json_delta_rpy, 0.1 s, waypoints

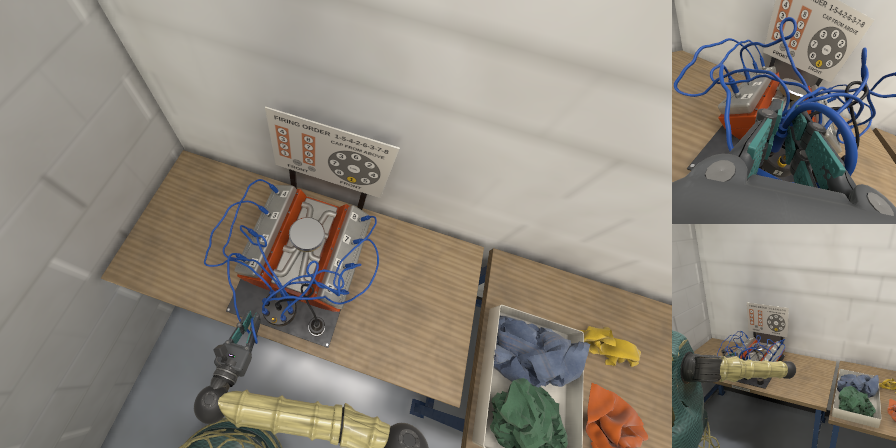R 653 -177 277, 93 -23 -29, -22 -97 9, 15. Base. Camera 533 -369 1303, 40 -3 -91, 6 -100 6

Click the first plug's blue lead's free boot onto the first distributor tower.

{"arm": {"position": {"x": 5.7, "y": -33.3, "z": -14.7}, "rotation": {"roll": 0.5, "pitch": 0.6, "yaw": -0.6}, "grip": 0.00}, "base": {"forward": -0.2, "left": 0.0, "turn_left": 0.0}}
